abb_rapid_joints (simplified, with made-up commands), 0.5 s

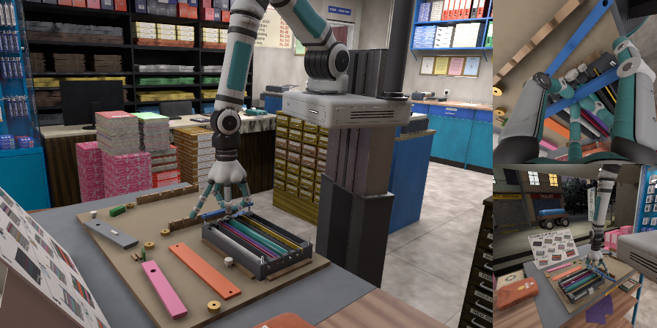R joints -22 45 121 20 14 -107, 435 173 77, -3 8 -100, -34 94 8, 15, tips 0 -15 133, 89 -29 145, 9 13 133, -8 13 133, -97 -32 142. Torso joints 886. Base. Camera 689 1080 485, -30 -91 -27, -95 31 2
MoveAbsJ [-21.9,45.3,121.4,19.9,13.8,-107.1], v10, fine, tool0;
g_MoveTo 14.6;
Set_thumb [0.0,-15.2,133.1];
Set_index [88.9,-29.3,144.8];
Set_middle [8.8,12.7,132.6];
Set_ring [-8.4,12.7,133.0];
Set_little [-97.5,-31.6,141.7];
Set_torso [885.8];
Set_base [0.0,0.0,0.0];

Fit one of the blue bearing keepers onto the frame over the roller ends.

MoveAbsJ [-22.5,46.5,121.2,17.4,12.1,-104.8], v20, fine, tool0;
g_MoveTo 0.5;
Set_thumb [0.0,-9.7,128.5];
Set_index [89.0,-29.4,144.8];
Set_middle [7.6,6.0,128.5];
Set_ring [-6.5,6.0,128.9];
Set_little [-99.2,-32.1,140.9];
